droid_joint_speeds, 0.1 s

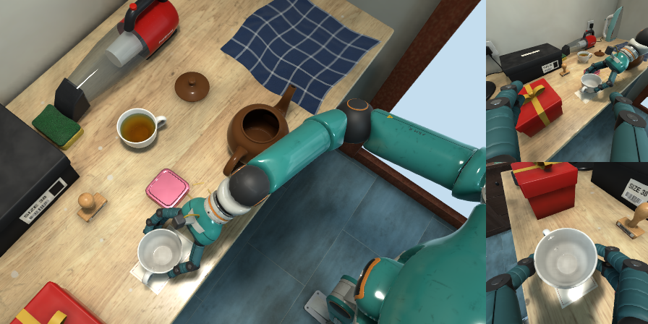R joints 84 25 -53 96 -125 59 -74, 521 180 63, 32 69 -64, 91 -42 0, 77, tips 0 -49 146, 12 46 147, -12 43 147. L joints 20 51 52 126 -87 86 -109, 426 378 214, 75 -53 -39, -61 -79 -11, 126, tips 0 75 145, 12 -74 147, -12 -74 147. Torso joints 433. Camera 351 253 922, 17 -34 -92, -80 -60 8

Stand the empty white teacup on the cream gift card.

[-0.06, 0.00, -0.04, -0.01, -0.05, -0.06, -0.02, 0.51, 0.000, 0.000, 0.000, 0.000, 0.000, 0.000, 0.000, 0.000, 0.000, 0.00, 0.00, 0.00, 0.00, 0.00, 0.00, 0.00, 0.00, 0.000, 0.000, 0.000, 0.000, 0.000, 0.000, 0.000, 0.000, 0.000, 0.000]
